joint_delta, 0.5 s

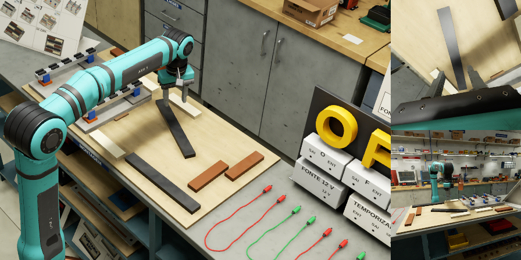R joints -13 1 95 0 84 -59, 653 133 999, 0 0 -100, -95 32 0, 52. Camera -250 -962 2119, 51 55 -66, 77 -64 5

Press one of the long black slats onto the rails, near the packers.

R500506566499429495500
